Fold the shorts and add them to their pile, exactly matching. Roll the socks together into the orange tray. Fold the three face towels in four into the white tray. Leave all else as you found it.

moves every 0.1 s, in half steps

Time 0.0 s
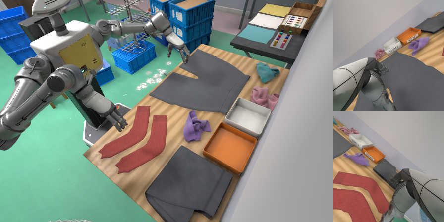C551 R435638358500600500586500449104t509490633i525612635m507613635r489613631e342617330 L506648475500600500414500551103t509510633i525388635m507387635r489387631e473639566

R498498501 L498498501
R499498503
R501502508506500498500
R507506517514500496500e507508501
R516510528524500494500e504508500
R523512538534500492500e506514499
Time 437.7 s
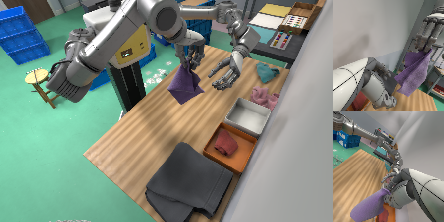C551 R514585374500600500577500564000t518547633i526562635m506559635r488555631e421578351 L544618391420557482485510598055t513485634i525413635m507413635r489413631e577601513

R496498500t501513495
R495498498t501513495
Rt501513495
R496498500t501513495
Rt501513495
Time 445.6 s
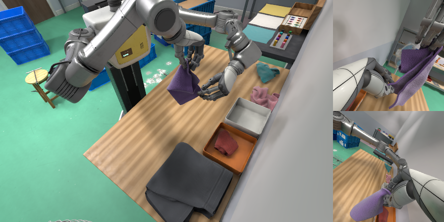C551 R514585373500600500577500564000t518547633i526562635m506559635r488555631e421578350 L530621376418557504505500600001t517460635i526442637m507442636r489448632e572603487

Rt501513495 Lt501497499i499508498m500506500
Rt501513495 Lt501495498i499505498m500504499
Rt501513495 Lt502485496i498508498m500504498
Rt501513495 Lt503477493i497510496m499505496
Rt501513495 Lt503473491i497512495m499506496
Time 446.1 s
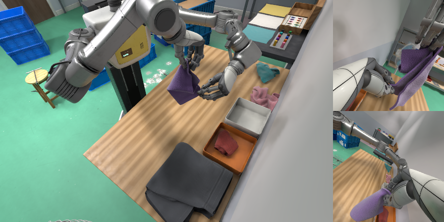C551 R514585373500600500577500564000t518547633i526562635m506559635r488555631e421578350 L530621376418557504505500600000t517460636i526444636m507444636r489448631e572603487

Rt501513495 Lt503475491
Rt501513495 Lt503476492
Rt501513495 Lt503476491i495513495
Rt501513495 Lt503476491
Rt501513495 Lt503476491
Rt501513495 Lt503476492
Rt501513495 Lt503476492
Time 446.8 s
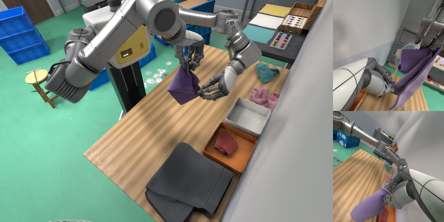C551 R514585373500600500577500564000t518547633i526562635m506559635r488555631e421578350 L530621376418557504505500600000t517458636i527444636m506444636r489448631e572603487

Rt501513495 Lt503476491
Rt501513495 Lt503476491
Rt501513495 Lt503476491
Rt501513495 Lt503476491
Rt501513495 Lt503476491
Rt501513495 L499502503t503476491
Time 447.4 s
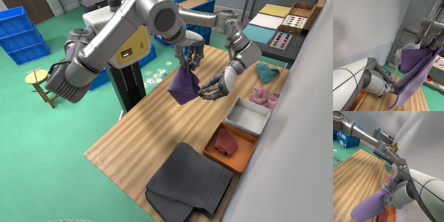C551 R514585373500600500577500564000t518547633i526562635m506559635r488555631e421578350 L530621376418557504505500600000t517458636i527444636m506443636r489448631e572603487

Rt501513495 L501506502t503476491
Rt501513495 L504512500t503476491
Rt501513495 L506514499t503476491
Rt501513495 L509518500t503476491
Rt501513495 L509520500t503476491
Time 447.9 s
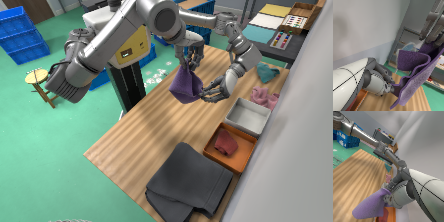C551 R514585373500600500577500564000t518547633i526562635m506559635r488555631e421578350 L532625375418557504505500600000t517458636i527444636m506443636r489448631e572605486

Rt501513495 L509518500t503476491
Rt501513495 L509516500t503476491
Rt501513495 L507514501t503476491
Rt501513495 L504512500t503476491
Rt501513495 L501506502t503476491
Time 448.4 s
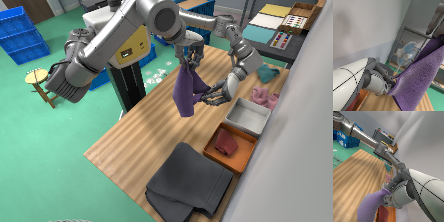C551 R514585373500600500577500564000t518547633i526562635m506559635r488555631e421578350 L535629375418557504505500600000t517458636i527444636m506443636r489448631e572608486

Rt501513495 L499502503t503476491
Rt501513495 Lt503476491
Rt501513495 Lt503476491
Rt501513495 Lt503476491
Rt501513495 Lt503476491
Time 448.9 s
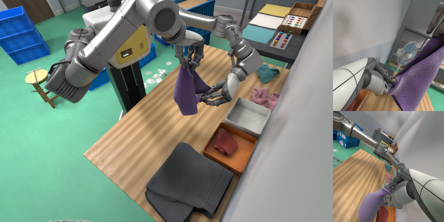C551 R514585373500600500577500564000t518547633i526562635m506559635r488555631e421578350 L535630375418557504505500600000t517458636i527444636m506443636r489448631e572608486

Rt501513495 Lt503476491
Rt501513495 Lt503476491
Rt501513495 Lt503476491
Rt501513495 Lt503476491
Rt501513495 Lt503476491
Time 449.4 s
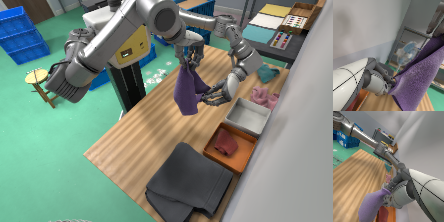C551 R514585373500600500577500564000t518547633i526562635m506559635r488555631e421578350 L535630375418557504505500600000t517458636i527444636m506443636r489448631e572608486

Rt501513495 Lt503476491
Rt501513495 Lt503476491
Rt501513495 Lt503476491
Rt501513495 Lt503476491
Rt501513495 Lt503476491
Rt501513495 L498500501t502480493i496511496m500505497r500498500
Rt501513495 L498502501t501489496i497503499m500501499r500495500
Rt501513495 L496504502t501495498i498501499m500501499
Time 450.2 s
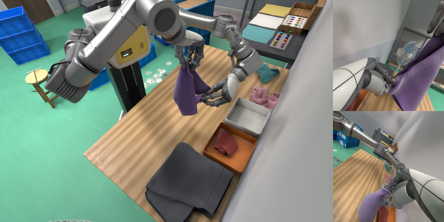C551 R514585373500600500577500564000t518547633i526562635m506559635r488555631e421578350 L535630375418557504505500600000t517458636i526442637m507442636r489445631e572608486

Rt501513495 L496506502t500499499i499497500m500500499r500495500
Rt501513495 L499506503t500498498i499500498
Rt501513495 L499506503t500499498i499499498m500499499
Rt501513495 L499504503i499500498m500498500r500498500
Rt501513495 L496504502t500501499i499499498r500498500
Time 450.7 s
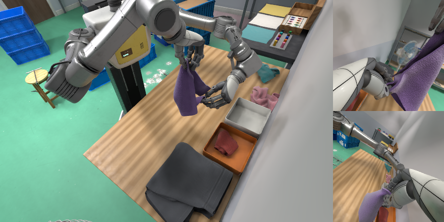C551 R514585373500600500577500564000t518547633i526562635m506559635r488555631e421578350 L535632375418557504505500600002t517458634i525440635m507440635r489441631e571609486

Rt501513495 L496504502t499504500i499497499m500496500r500495500
Rt501513495 L498506501t499505500i500495500
Rt501513495 L506502504t499505500i500495501m500495500r500495500
Rt501513495 L514494507i501497501
Rt501513495 L524488511500498500500t499504500i500497501m500495500r500495500
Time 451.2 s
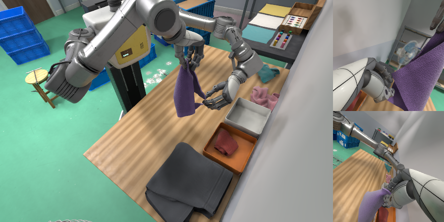C551 R514585373500600500577500564000t518547633i526562635m506559635r488555631e421578350 L537633376418557504505500600014t516464634i525434635m507435635r489434631e571610486

Rt501513495 L533484512500496500500i500497501
Rt501513495 L539482514t499504500i500496500m500496500r500496500e503484503
Rt501513495 L540482513500496500500m500497500e503484503
Rt501513495 L540482513t499504500i500497500m500496500r500497500e502490499
Rt501513495 L539480514499496498500i500497500
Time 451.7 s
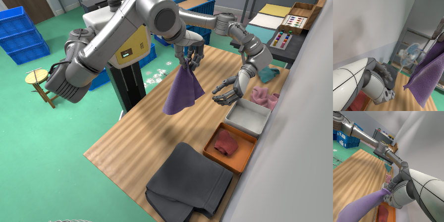C551 R514585373500600500577500564000t518547633i526562635m506559635r488555631e421578350 L547629379418557501502500600025t515470634i525429635m507428635r489429631e573607489

Rt501513495 L533482512t499504500i500496500m500496500r500496500
Rt501513495 L526486510t499506500i500494500m500494500r500493500
Rt501513495 L514492507t499509500i500491500m500492500r500491500
Rt501513495 L505496502500498500500t498509500i500491500m500491500r500491500
Rt501513495 L498498501
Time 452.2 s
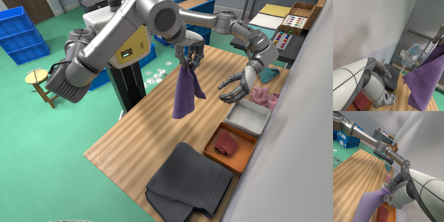C551 R514585373500600500577500564000t518547633i526562635m506559635r488555631e421578350 L552627380418557500500500600046t514480634i525418635m507418635r489417631e573605491

Rt501513495
Rt501513495
Rt501513495
Rt501513495
Rt501513495
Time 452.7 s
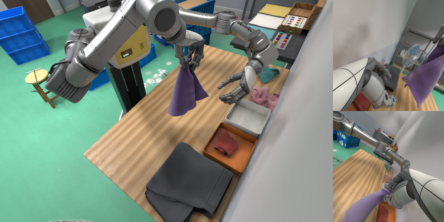C551 R514585373500600500577500564000t518547633i526562635m506559635r488555631e421578350 L552627380418557500500500600049t513482634i525416635m507416635r489416631e573605491

Rt501513495
Rt501513495
Rt501513495
Rt501513495
Rt501513495
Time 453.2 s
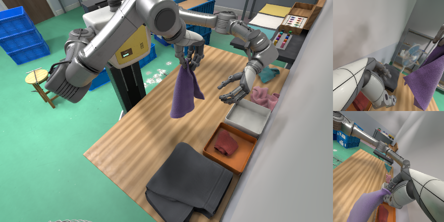C551 R514585373500600500577500564000t518547633i526562635m506559635r488555631e421578350 L552627380418557500500500600049t513482634i525416635m507416635r489416631e573605491

Rt501513495
Rt501513495
Rt501513495
Rt501513495
Rt501513495
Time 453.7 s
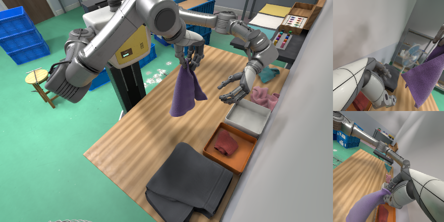C551 R514585373500600500577500564000t518547633i526562635m506559635r488555631e421578350 L552627380418557500500500600049t513482634i525416635m507416635r489416631e573605491

Rt501513495
Rt501513495
Rt501513495
Rt501513495
Rt501513495
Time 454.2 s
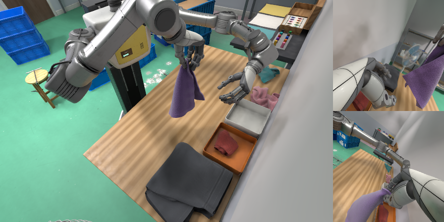C551 R514585373500600500577500564000t518547633i526562635m506559635r488555631e421578350 L552627380418557500500500600049t513482634i525416635m507416635r489416631e573605491

Rt501513495
Rt501513495
Rt501513495
Rt501513495
Rt501513495
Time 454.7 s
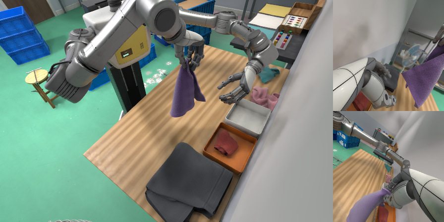C551 R514585373500600500577500564000t518547633i526562635m506559635r488555631e421578350 L552627380418557500500500600049t513482634i525416635m507416635r489416631e573605491

Rt501513495
Rt501513495
Rt501513495
Rt501513495
Rt501513495
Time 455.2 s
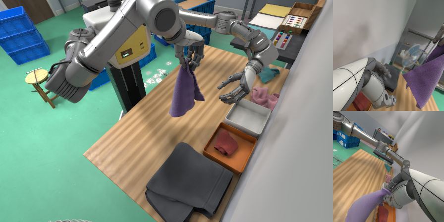C551 R514585373500600500577500564000t518547633i526562635m506559635r488555631e421578350 L552627380418557500500500600049t513482634i525416635m507416635r489416631e573605491

Rt501513495
Rt501513495
Rt501513495
Rt501513495
Rt501513495
